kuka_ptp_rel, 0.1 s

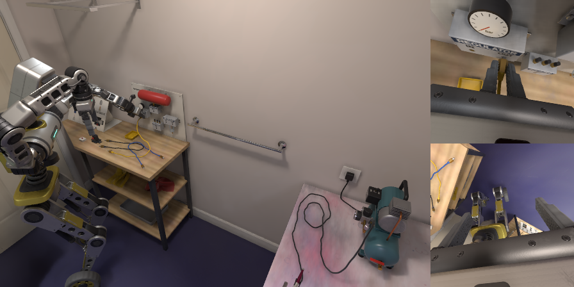R joints -15 145 50 89 145 -106 40, 341 -215 1258, 0 0 -100, 0 -100 0, 110. L joints 110 65 -122 106 -126 74 -87, 512 424 937, 46 45 -77, 70 -71 0, 16. Torso joints 375. Base. Camera 580 -1217 1784, 22 79 -57, 96 -28 -1

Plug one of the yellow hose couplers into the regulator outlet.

R: PTP_REL {A1 0.08, A2 -0.07, A3 0.00, A4 0.08, A5 0.01, A6 -0.01, A7 0.03}
L: PTP_REL {A1 0.00, A2 0.07, A3 -0.01, A4 -0.15, A5 -0.36, A6 -0.15, A7 -0.11}
L: GRIP(0.0)
